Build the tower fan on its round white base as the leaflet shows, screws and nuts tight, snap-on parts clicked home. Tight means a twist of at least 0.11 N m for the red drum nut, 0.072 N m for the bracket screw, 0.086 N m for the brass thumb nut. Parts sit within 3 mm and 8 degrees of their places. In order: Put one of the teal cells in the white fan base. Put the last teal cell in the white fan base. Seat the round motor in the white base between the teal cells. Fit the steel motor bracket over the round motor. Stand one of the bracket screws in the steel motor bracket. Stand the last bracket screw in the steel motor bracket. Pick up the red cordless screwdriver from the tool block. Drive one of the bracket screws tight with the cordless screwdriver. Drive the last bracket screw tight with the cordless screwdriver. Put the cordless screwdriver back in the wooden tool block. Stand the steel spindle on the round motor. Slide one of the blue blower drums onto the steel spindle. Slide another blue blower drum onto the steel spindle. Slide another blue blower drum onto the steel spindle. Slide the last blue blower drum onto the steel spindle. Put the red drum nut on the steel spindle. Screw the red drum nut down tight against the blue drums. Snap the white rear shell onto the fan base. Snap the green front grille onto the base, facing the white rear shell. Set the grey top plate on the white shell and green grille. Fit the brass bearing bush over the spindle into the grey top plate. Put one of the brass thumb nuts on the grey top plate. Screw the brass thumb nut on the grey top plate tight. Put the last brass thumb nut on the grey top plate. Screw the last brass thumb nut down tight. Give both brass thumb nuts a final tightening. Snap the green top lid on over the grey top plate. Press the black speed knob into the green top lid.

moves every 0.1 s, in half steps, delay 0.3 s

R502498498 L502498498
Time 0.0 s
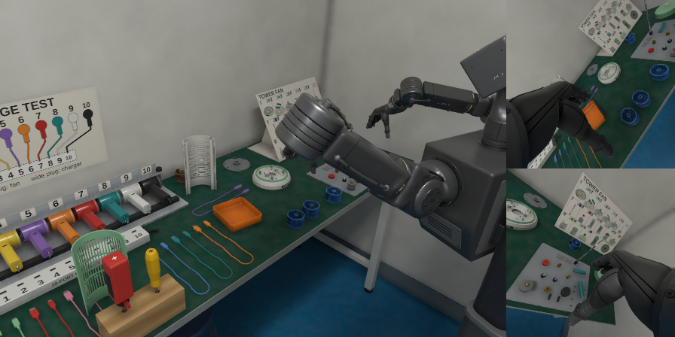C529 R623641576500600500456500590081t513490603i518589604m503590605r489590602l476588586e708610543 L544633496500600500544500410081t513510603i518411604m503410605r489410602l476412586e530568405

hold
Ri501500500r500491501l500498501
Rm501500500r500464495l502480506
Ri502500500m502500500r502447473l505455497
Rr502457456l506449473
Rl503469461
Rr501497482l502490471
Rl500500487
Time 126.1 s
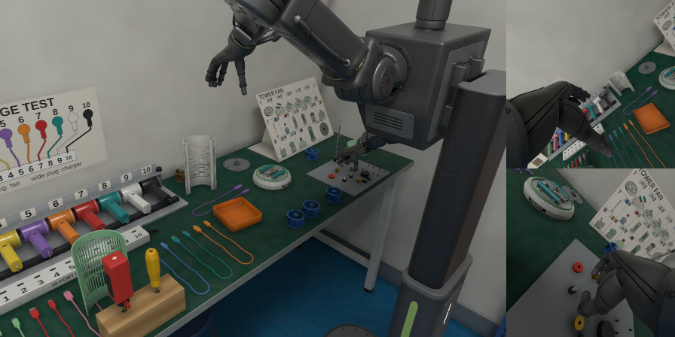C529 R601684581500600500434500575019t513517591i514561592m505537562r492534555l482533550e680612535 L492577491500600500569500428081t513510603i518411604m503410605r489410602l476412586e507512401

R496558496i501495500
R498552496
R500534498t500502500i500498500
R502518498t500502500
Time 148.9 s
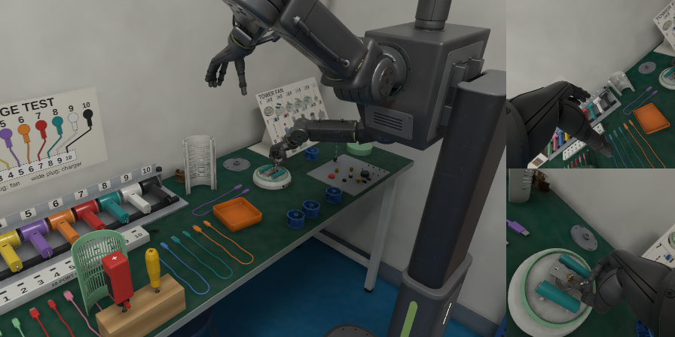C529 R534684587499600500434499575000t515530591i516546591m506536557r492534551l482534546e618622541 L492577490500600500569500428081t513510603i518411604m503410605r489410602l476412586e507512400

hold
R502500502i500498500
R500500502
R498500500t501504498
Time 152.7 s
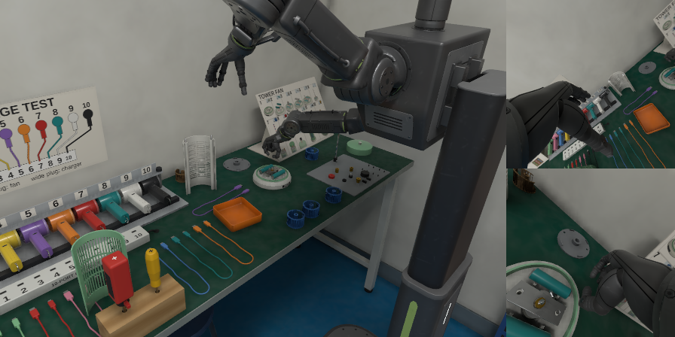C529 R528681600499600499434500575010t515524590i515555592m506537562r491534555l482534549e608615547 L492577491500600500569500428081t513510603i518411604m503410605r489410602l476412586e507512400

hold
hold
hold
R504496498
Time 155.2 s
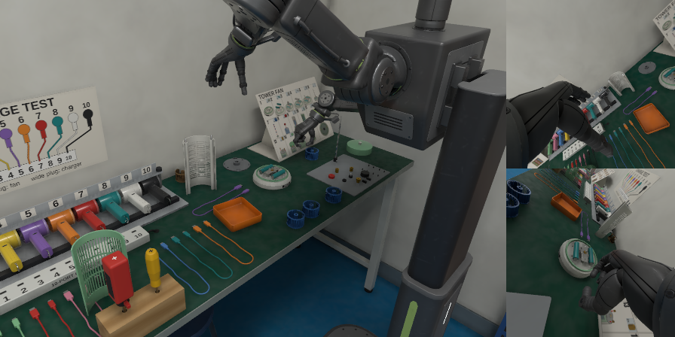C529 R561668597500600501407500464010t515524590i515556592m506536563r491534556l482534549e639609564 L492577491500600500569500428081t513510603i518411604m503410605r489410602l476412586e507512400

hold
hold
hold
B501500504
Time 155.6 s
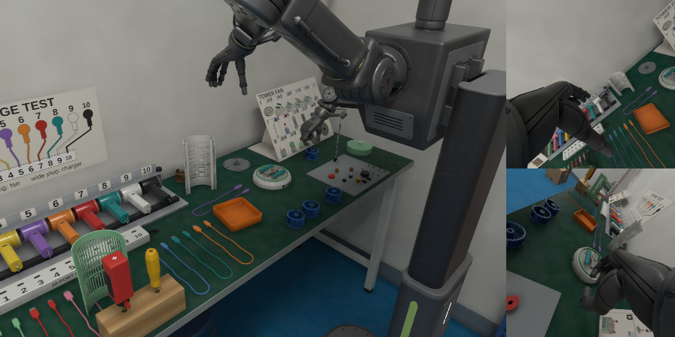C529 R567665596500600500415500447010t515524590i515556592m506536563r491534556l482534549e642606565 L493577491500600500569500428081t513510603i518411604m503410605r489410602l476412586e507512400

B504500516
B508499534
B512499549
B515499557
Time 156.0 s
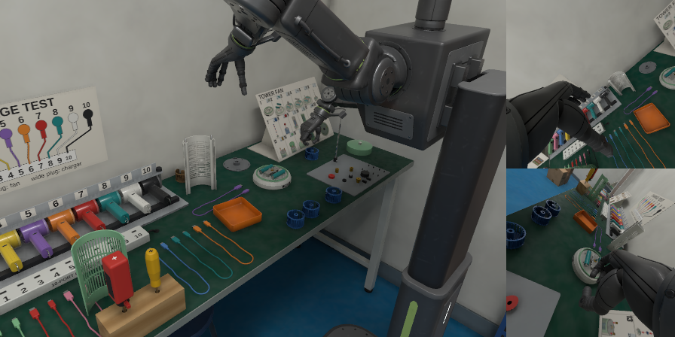C529 R565665595500600500416500446010t515524590i515556592m506536563r491534556l482534549e641606566 L492577490500600500570500428081t513510603i518411604m503410605r489410602l476412586e507512400

B515499558
B513499553
B510499541
B505499523
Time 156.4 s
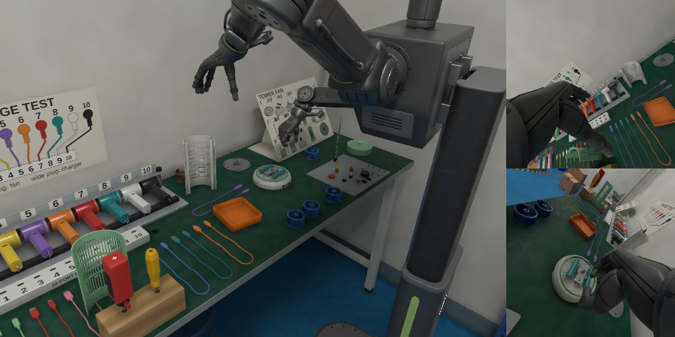C529 R541665591500600500425500434010t515524590i515556592m506536563r491534556l482534549e623606573 L485577476500600500580500440081t513510603i518411604m503410605r489410602l476412586e513512391

hold
hold
hold
hold
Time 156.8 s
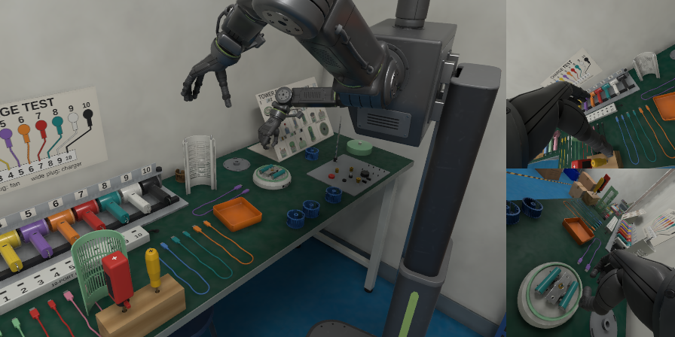C529 R526665586500600500432500427010t515524590i515556592m506536563r491534556l482534549e607606577 L482577465500600500586500448081t513510603i518411604m503410605r489410602l476412586e520512382

hold
hold
hold
hold
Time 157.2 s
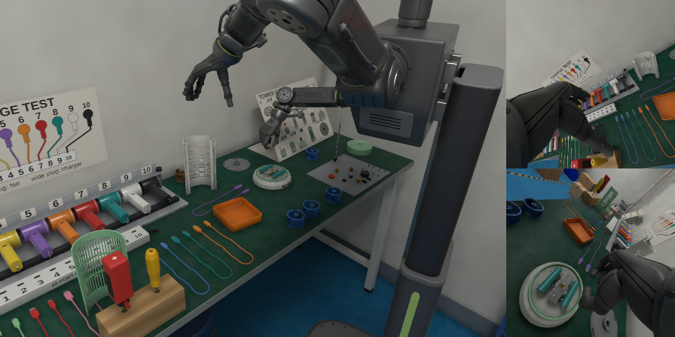C529 R527665586500600500432500427010t515524590i515556592m506536563r491534556l482534549e607606577 L482577466500600500586500448081t513510603i518411604m503410605r489410602l476412586e519512382

R502536498t500503500i500497500l501499501
R500572498t500502499i500498499m500500499
R500590498t500503499i500497499m500500498r500500498l501500498
R500584498t500499500i500499500m499500500r501500500l501500500
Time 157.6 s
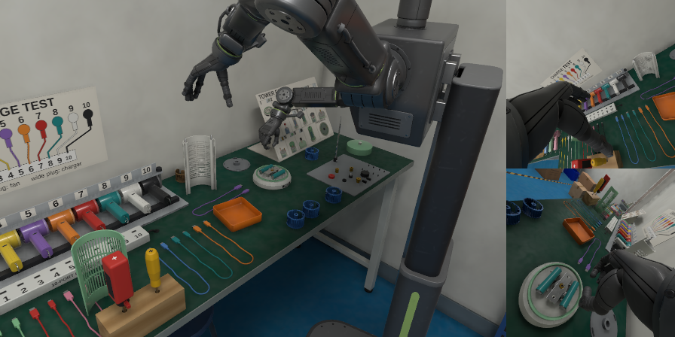C529 R527665586500600500432500427010t515524590i515556592m506536563r491534556l482534549e607606577 L482577466500600500586500448081t513510603i518411604m503410605r489410602l476412586e519512382

R502570498t500501500i500497500m500500499r500500499l500500499
R504556498t500501499i500497499m500500498r500500498l500500498
R504536498t500499500i500500501m500500501r500500501l500500501
Rt500500501i500501501
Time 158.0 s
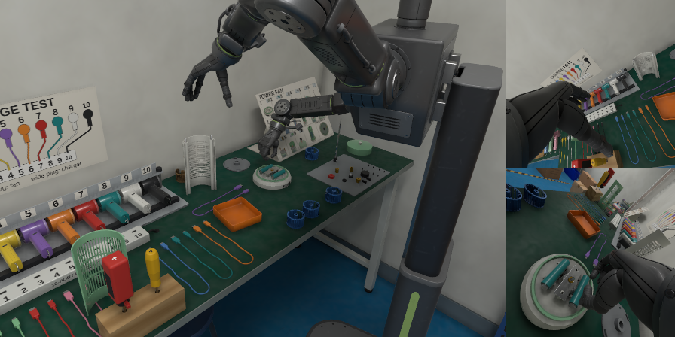C529 R526679586500600499432500427006t515526590i515553591m505536561r492534555l483533549e601609573 L482577466500600500586500448081t513510603i518411604m503410605r489410602l476412586e519512382

hold
hold
hold
hold
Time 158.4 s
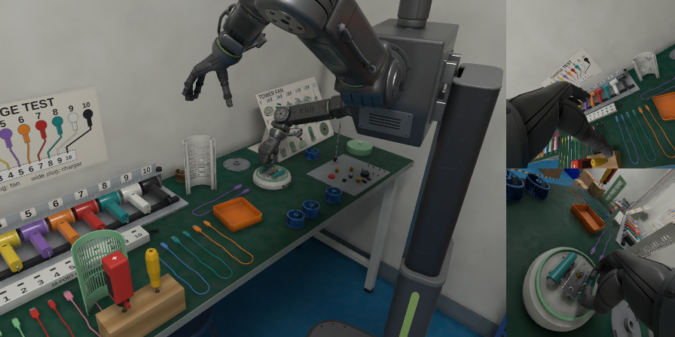C529 R527685586500600500432500427006t515526590i515552592m505536562r492534556l482533550e597610570 L482577466500600500586500448081t513510603i518411604m503410605r489410602l476412586e519512382

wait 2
R502502500
R502508500502502502500
R502510500
R502510500
R502506500
R502504500
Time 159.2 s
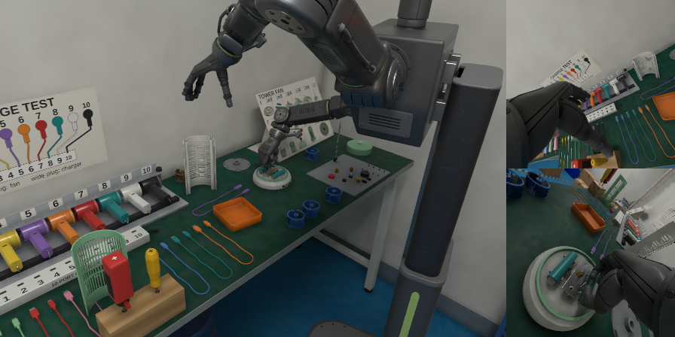C529 R526686586500600500432500427005t515526591i515552592m505536562r492534556l482533550e597610570 L482577466500600500586500448081t513510603i518411604m503410605r489410602l476412586e519512382

R502502500
R502498498
R502498500
hold
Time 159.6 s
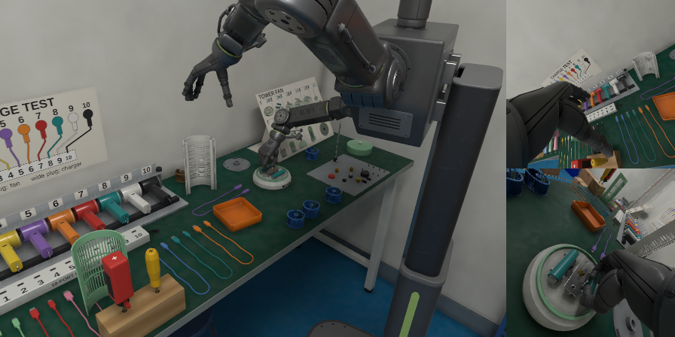C529 R526687587499600501431500427005t515526590i515552592m505536562r492534556l482533550e596611570 L482577466500600500586500448081t513510603i518411604m503410605r489410602l476412586e519512382

R502498500
hold
Rt499500500
hold
R504498498
R504498496498500498500
R504500496
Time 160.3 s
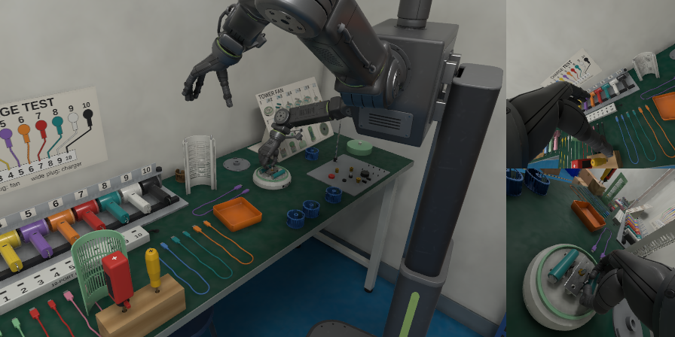C529 R526687587499600501431500427005t515527590i515552592m505536562r492534556l482533550e597611570 L482577466500600500586500448081t513510603i518411604m503410605r489410602l476412586e519512382

hold
R502502498
hold
R502502498
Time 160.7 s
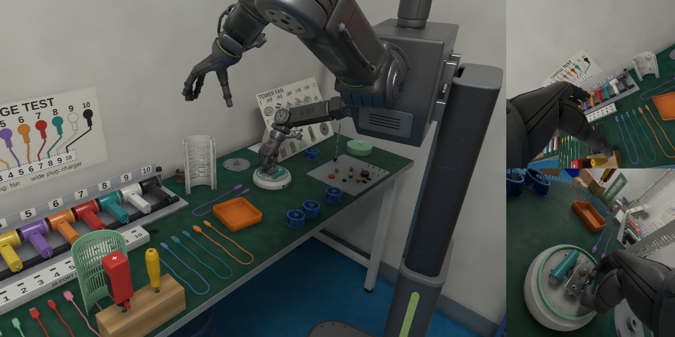C529 R527687586500600500431500427005t514527590i515552592m505536562r492534556l482533550e597611570 L482577466500600500586500448081t513510603i518411604m503410605r489410602l476412586e519512382

R502498498
hold
hold
hold
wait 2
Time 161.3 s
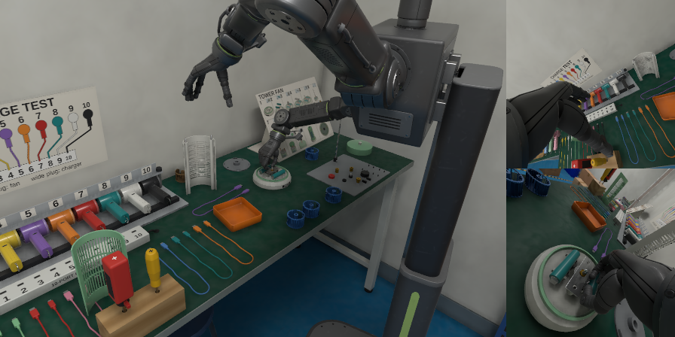C529 R527687586500600500431500427005t514527590i515552592m505536562r492534556l482533550e596611569 L482577466500600500586500448081t513510603i518411604m503410605r489410602l476412586e519512382

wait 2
R502500500500498502500
R504500500
hold
R506500503
hold
R506498503
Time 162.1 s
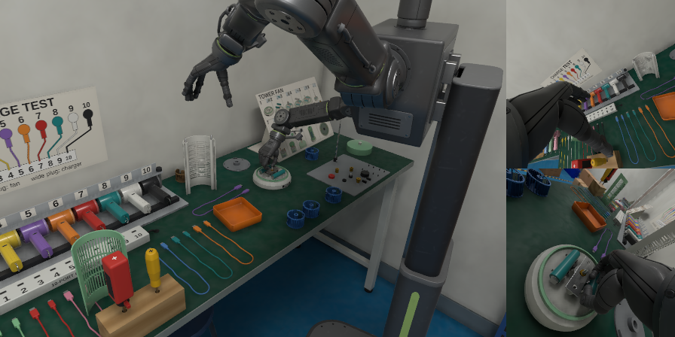C529 R527687586500600500432500427005t514527590i515552592m505536562r492534556l482533550e596611569 L482577466500600500586500448081t513510603i518411604m503410605r489410602l476412586e519512382

R506498503
R506498503t500499500
R504498502
R504500502
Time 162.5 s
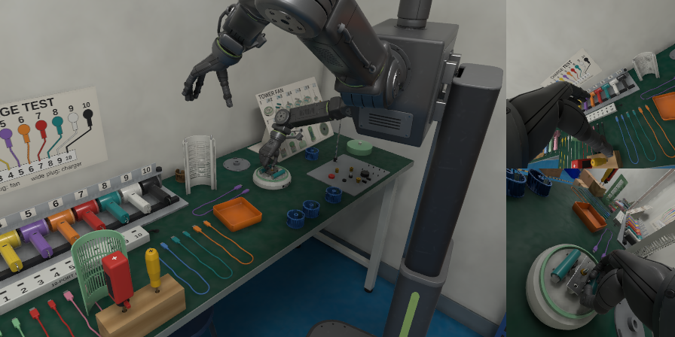C529 R527687587499600500432499427005t514527590i515552592m505536562r492534556l482533550e596611570 L482577466500600500586500448081t513510603i518411604m503410605r489410602l476412586e519512382

R504500502
R506500503
hold
R504500502
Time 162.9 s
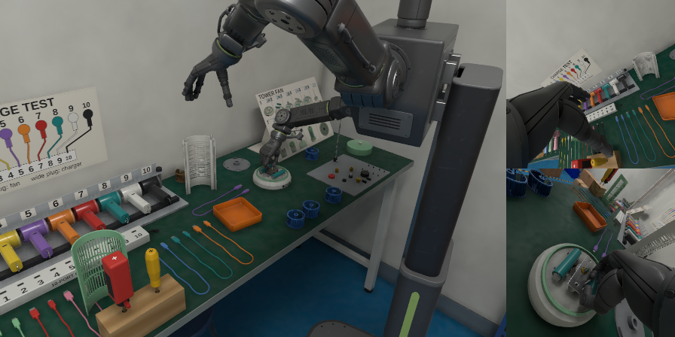C529 R528687587499600500432499427005t515526590i515552592m505536562r492534556l482533550e597611570 L482577466500600500586500448081t513510603i518411604m503410605r489410602l476412586e519512382

hold
hold
Rt500500501
Ri499501500
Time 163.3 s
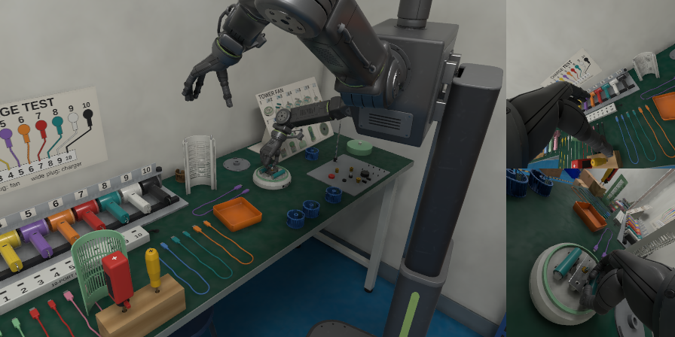C529 R528688588499600500432499427005t515526590i515552592m505536562r492534556l482533550e597611570 L482577466500600500586500448081t513510603i518411604m503410605r489410602l476412586e519512382

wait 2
R502498498t499499500
R500498496
R501500494
hold
Rt499500500
Ri500499500
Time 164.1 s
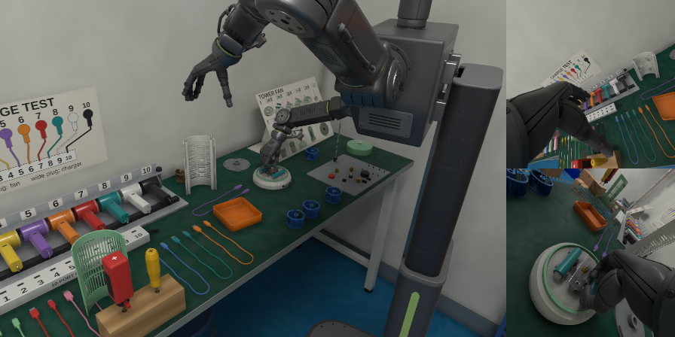C529 R528688587499600500432500427006t515526591i515553592m505536562r492534556l482533550e597611570 L482577466500600500586500448081t513510603i518411604m503410605r489410602l476412586e519512382

Rt500501500
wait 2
Rt500504500i500496501
hold
Rt500504500i500495501
Rt500503500i500495500
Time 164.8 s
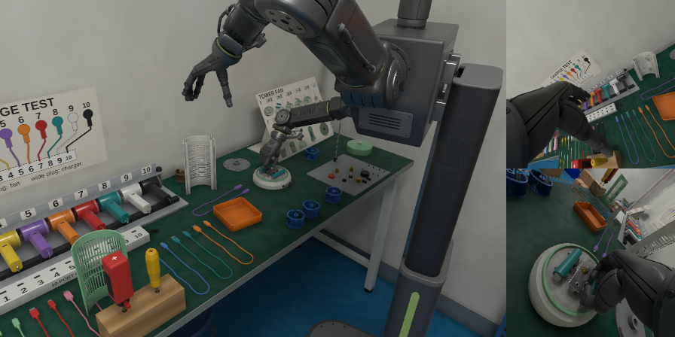C529 R528688587499600500432499427005t514527591i515552591m505536562r492534556l482533550e597611570 L482577466500600500586500448081t513510603i518411604m503410605r489410602l476412586e519512382

Rt500503500i501495500
Rt500503500i501495500
Rt500504500
Rt500500499i500499499
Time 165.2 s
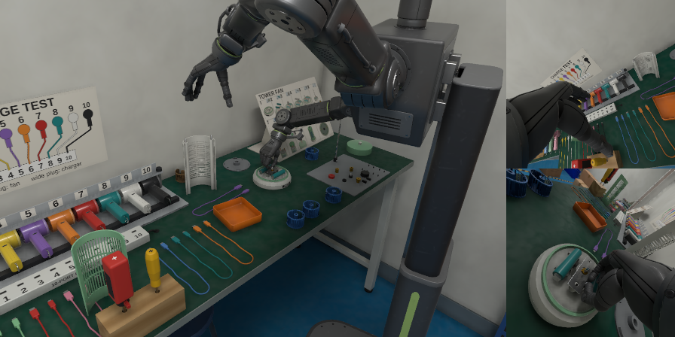C529 R528688587499600500432499427000t514531591i516546592m505536562r492534556l482533550e597611570 L482577466500600500586500448081t513510603i518411604m503410605r489410602l476412586e519512382

Rt500503497i500497497m500500499r500500498l500500499
Rt501504497i501496497m500500497l500500498
Ri501496498r500500497
Rm500500497l501500498
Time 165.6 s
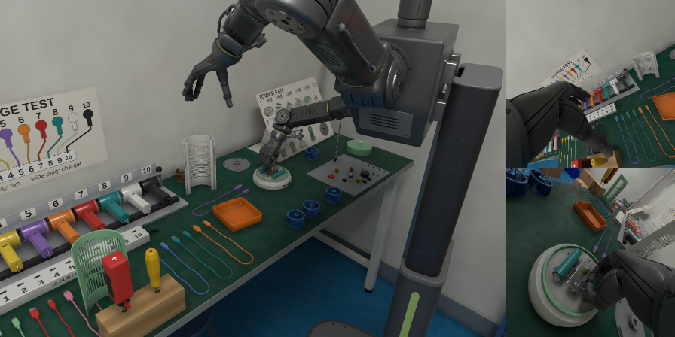C529 R528688587499600500432499427000t514532591i516544592m505536562r492534556l482533550e597611570 L482577466500600500586500448081t513510603i518411604m503410605r489410602l476412586e519512382

Rm500500497r500500498l501500498
Rr500500498
Rm500500497r500500498l500500498
hold
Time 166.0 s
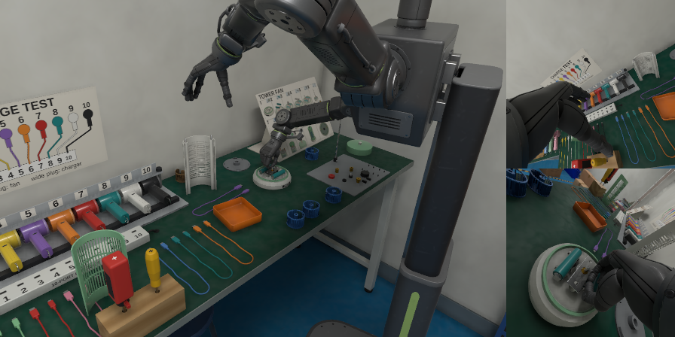C529 R528688587499600500432499427000t515532590i516544591m505536559r492534553l483533548e597611570 L482577466500600500586500448081t513510603i518411604m503410605r489410602l476412586e519512382

Rm500500498r499500498l500500498
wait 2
R502498500
R502496498
R500494498
hold
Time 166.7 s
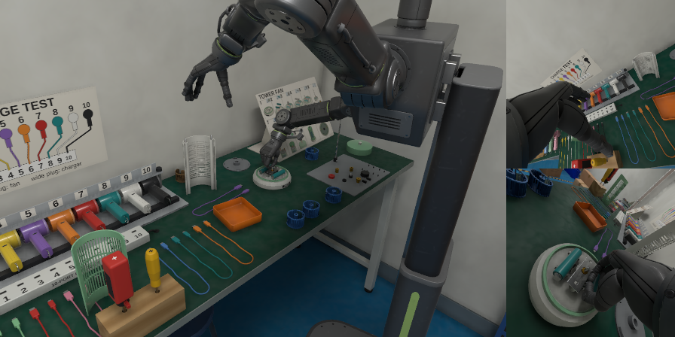C529 R528688587499600500432499427000t515532590i516544591m505536555r492533550l482533545e597611570 L482577466500600500586500448081t513510603i518411604m503410605r489410602l476412586e519512382

R500494500t500503499i500497499m500501500r500501499l500501500
R502492500i500498499m500501501r500502500
R502492500l500501501
Rm500500502r500501501
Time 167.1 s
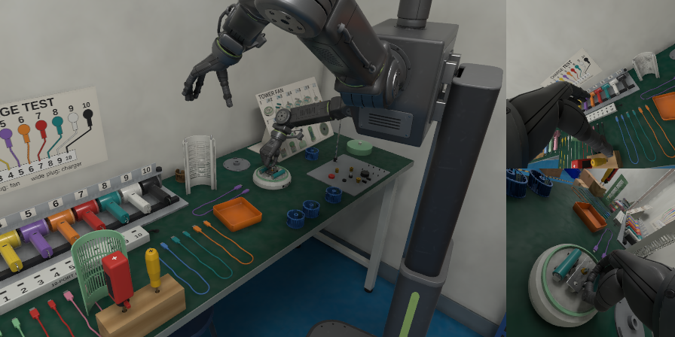C529 R528687587500600500432500427000t515532591i516544592m505536555r491533549l482533544e597611570 L482577466500600500586500448081t513510603i518411604m503410605r489410602l476412586e519512382

R502496500r500500501
R502496498
hold
hold
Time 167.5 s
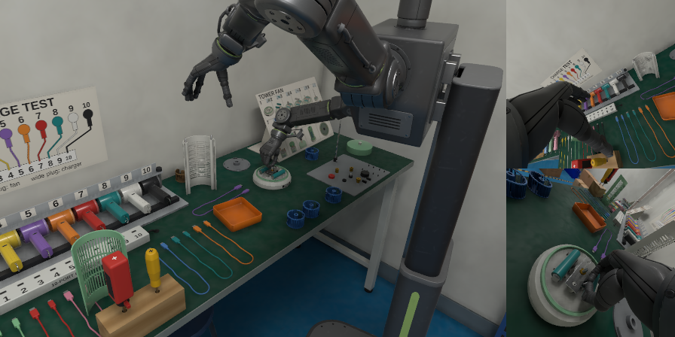C529 R528686587500600500432500427000t514532591i516544592m505537556r492535550l482534545e598611570 L482577466500600500586500448081t513510603i518411604m503410605r489410602l476412586e519512382

hold
hold
hold
hold
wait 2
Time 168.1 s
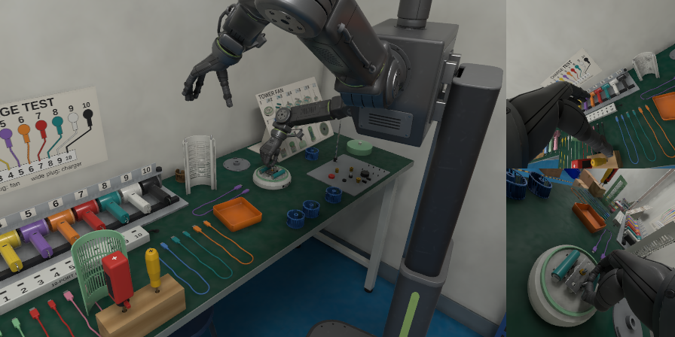C529 R528686587499600500432499427000t514533591i516544592m505537557r492535550l482534545e598611570 L482577466500600500586500448081t513510603i518411604m503410605r489410602l476412586e519512382

R504498500
R506498503
R507498505
R507498505
R509498507
R511498509
R513498510
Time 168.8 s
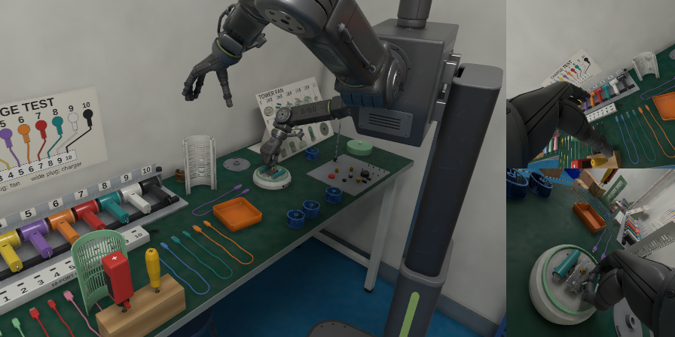C529 R528686588499600500432499427000t514533591i516544592m505537557r492535550l482534545e598611570 L482577466500600500586500448081t513510603i518411604m503410605r489410602l476412586e519512382

R513498510
R513498510i500497499l500500501
R513498510
R513500510t501503499
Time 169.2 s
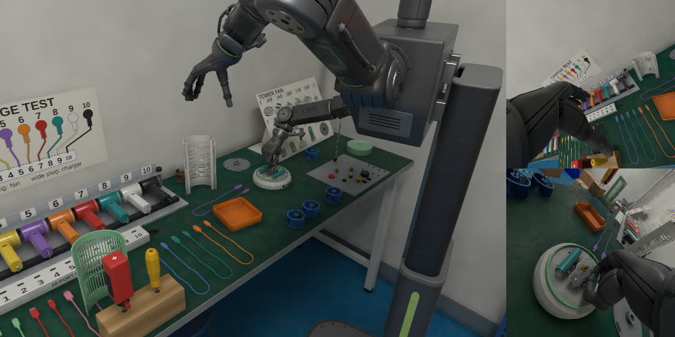C529 R530686589499600500432499427000t514534590i516543591m505537557r492535550l482534545e599610571 L482577466500600500586500448081t513510603i518411604m503410605r489410602l476412586e519512382

R513500510t501503498i501497498l501500499
R511498509t501504498i501496498m500500499r500500499
R511498509t500502499i500497499
hold
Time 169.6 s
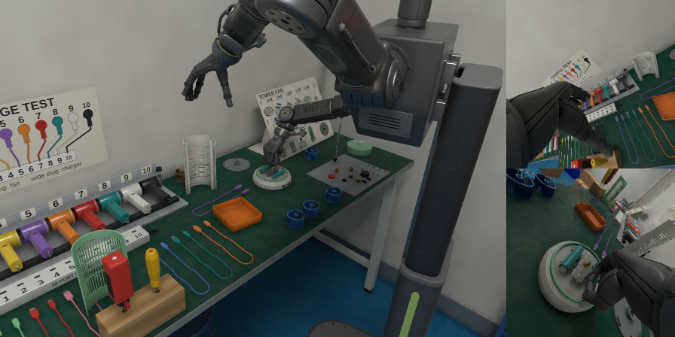C529 R532686591499600500432499427000t514534590i516543592m505537557r492535550l482534546e600610571 L482577466500600500586500448081t513510603i518411604m503410605r489410602l476412586e519512382

Rm500500501r500500501
Rl500500501
hold
hold
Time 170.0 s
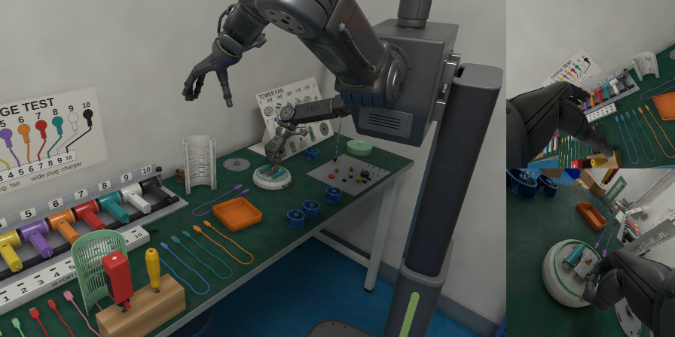C529 R533686592499600500432499427000t514534590i516542592m505537556r492535550l482534545e600610572 L482577466500600500586500448081t513510603i518411604m503410605r489410602l476412586e519512382

R500486502t500501499i500499499m500500501
R493476507t501497499i500504499m500500502r500500502l500499502
R479474522t500493500i499509500m500501503r500500503l500499503
R466478534t500493500i499510500m500501503l500499503
R457484541m500500502
R460486536m500500502r500500501
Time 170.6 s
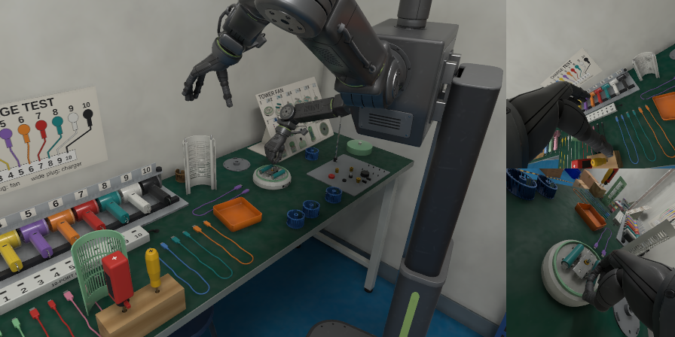C529 R533684593499600500432499427000t514533590i516544591m505537558r492535551l482534546e600609572 L482577466500600500586500448081t513510603i518411604m503410605r489410602l476412586e519512382

R473488521m500499502r500500501l501500501
hold
Ri500499500r500499501
hold
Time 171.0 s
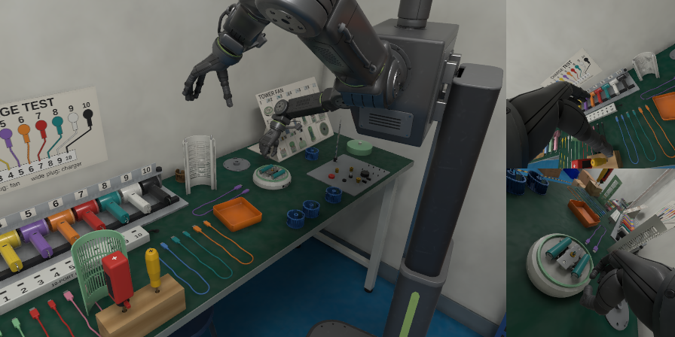C529 R526682599499600499432499427007t514526590i515553591m505537561r492535554l482533549e586603573 L482577466500600500586500448081t513510603i518411604m503410605r489410602l476412586e519512382

hold
hold
R516504488
R531506475502500498500
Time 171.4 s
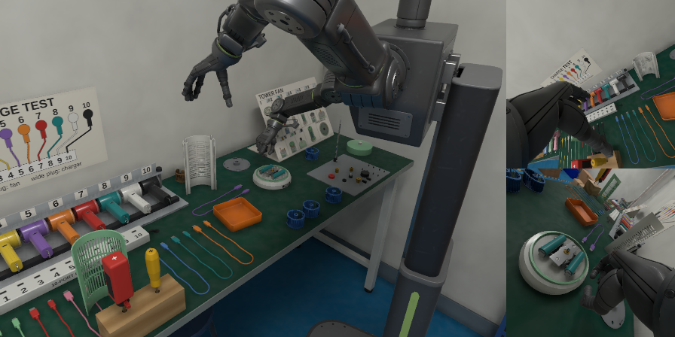C529 R525681600499600500432499427006t514526590i515553591m505537562r492534555l483533550e579599572 L482577466500600500586500448081t513510603i518411604m503410605r489410602l476412586e520512382

R546510467
R553512462
R544516465
R529522477
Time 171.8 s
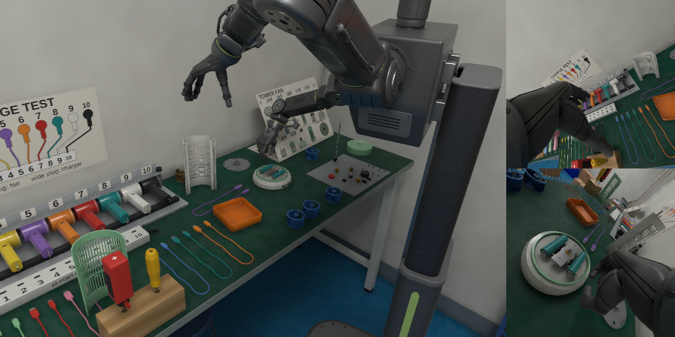C529 R526682599500600500432500427006t514526590i515553591m505537562r492534555l483533550e586603573 L482577466500600500586500448081t513510603i518411604m503410605r489410602l476412586e519512382

R514522488
hold
hold
hold
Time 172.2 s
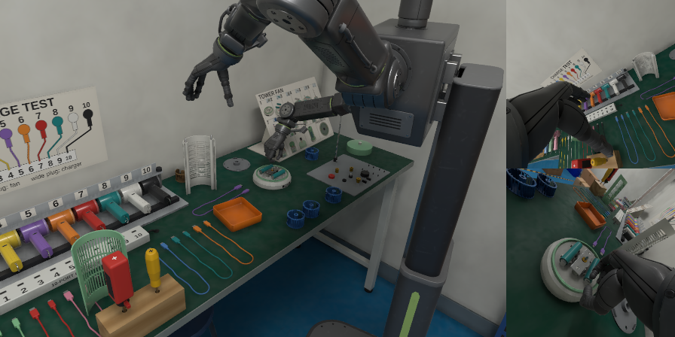C529 R533684594500600501432501427006t514526590i515553591m505537562r492534555l483533550e600609572 L483576466500600500586500448081t513510603i518411604m503410605r489410602l476412586e519512382

hold
hold
R502502500
R500504500
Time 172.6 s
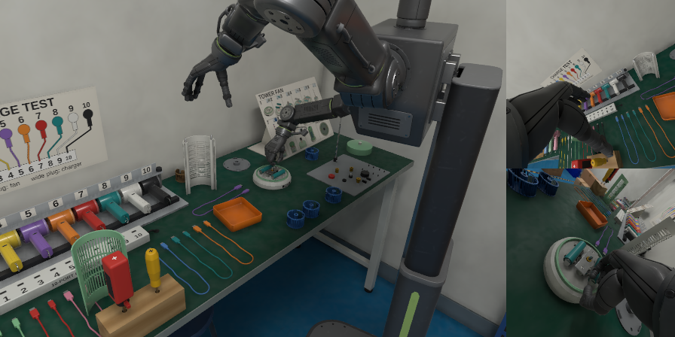C529 R533686594500600501432501427006t514526590i515553591m505537562r492534555l483533550e599610572 L482577466500600500586500448081t513510603i518411604m503410605r489410602l476412586e519512382

R500506500
R502506500500502502500
hold
R504502498
